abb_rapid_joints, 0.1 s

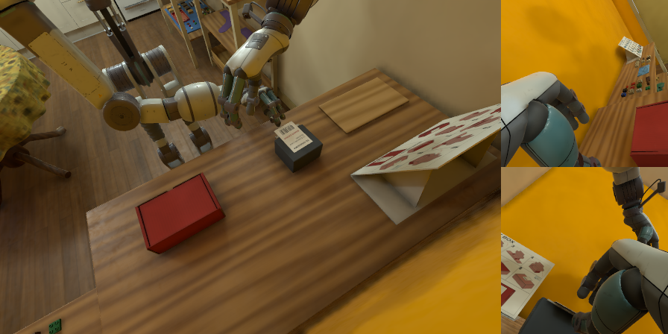R joints 29 -7 -87 73 -87 -84 101, 488 340 88, 94 4 -34, 34 2 94, 22, tips 22 37 153, 30 79 154, 6 79 154. L joints 47 63 -44 116 96 -39 -29, 603 167 319, 21 -37 -90, -44 79 -43, 55, tips 21 -20 153, 30 -96 155, 6 -96 155. Torso joints 561. Base. Camera 952 35 688, -49 18 -85, 50 86 -11
T_ROB_R: MoveAbsJ [29.4,-6.9,-86.9,72.9,-87.4,-84.1,100.7], vmax, fine, tool0;
T_ROB_R: g_MoveTo 22.0;
T_ROB_R: Set_thumb [21.6,37.0,152.9];
T_ROB_R: Set_index [29.8,79.4,154.4];
T_ROB_R: Set_middle [5.7,79.5,154.3];
T_ROB_L: MoveAbsJ [47.3,62.9,-43.6,116.4,95.6,-39.5,-28.7], vmax, fine, tool0;
T_ROB_L: g_MoveTo 55.4;
T_ROB_L: Set_thumb [21.3,-19.9,153.5];
T_ROB_L: Set_index [29.8,-95.6,154.8];
T_ROB_L: Set_middle [6.3,-95.7,154.7];
Set_torso [561.4];
Set_base [0.0,0.0,0.0];

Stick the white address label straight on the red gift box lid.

T_ROB_R: MoveAbsJ [29.4,-7.3,-86.7,70.9,-87.4,-83.8,102.2], vmax, fine, tool0;
T_ROB_R: g_MoveTo 21.9;
T_ROB_R: Set_thumb [21.6,37.3,153.3];
T_ROB_R: Set_index [29.8,79.5,154.5];
T_ROB_R: Set_middle [5.7,78.9,155.0];
T_ROB_L: MoveAbsJ [47.2,62.9,-43.6,116.4,95.7,-39.5,-28.7], vmax, fine, tool0;
T_ROB_L: g_MoveTo 55.2;
T_ROB_L: Set_thumb [21.2,-19.3,153.5];
T_ROB_L: Set_index [29.8,-95.7,154.8];
